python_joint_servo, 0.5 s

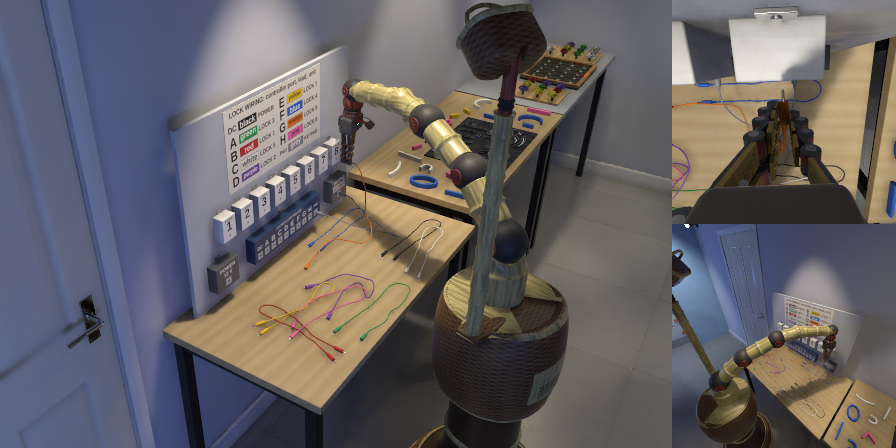R joints 11 51 8 42 2 76 -27, 842 -143 277, 7 2 -100, 28 -96 0, 11. Torso joints 239. Base. Camera -832 1452 1453, 62 -57 -54, -67 -74 1
arm.servo_j([0.186, 0.885, 0.134, 0.734, 0.032, 1.320, -0.473])
arm.gripper.move(0.011)
torso.move(0.239)
base.move(0.000, 0.000, 0.000)

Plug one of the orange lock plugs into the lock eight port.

arm.servo_j([0.182, 0.903, 0.124, 0.715, 0.032, 1.333, -0.470])
arm.gripper.move(0.000)
